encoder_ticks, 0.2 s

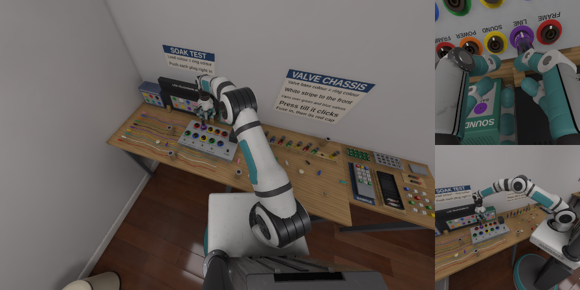R joints -21 59 58 0 63 18, 717 249 185, 0 0 -100, 100 4 0, 36, tips 0 -26 147, 24 -8 147, 15 21 146, -15 21 147, -24 -8 147. Torso joints 769. Base. Camera 14 188 902, 55 -1 -84, -2 -100 0
1813,2714,2712,2048,2765,2254,36,0,-26,147,24,-8,147,15,21,146,-15,21,147,-24,-8,147,769,0,0,2048

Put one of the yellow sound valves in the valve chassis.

1855,2652,2833,2047,2707,2204,36,0,-26,147,24,-7,147,15,21,146,-15,21,147,-24,-8,147,769,0,0,2048
